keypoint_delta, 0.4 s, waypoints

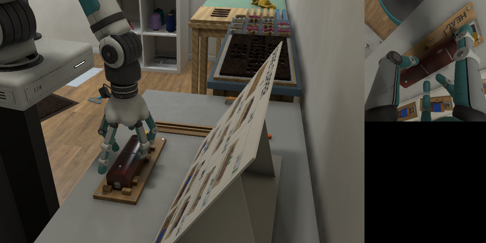R -129 490 724, 0 100 0, 97 0 -23, 54, tips 0 -36 145, 98 -32 141, 18 30 145, -17 30 145, -93 -31 143. Base. Camera 1364, 0 50 87, 100 0 0

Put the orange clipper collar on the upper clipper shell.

R500480500493500502505501500t500498501i509497492m504501501r495501501l484495489 B500500500
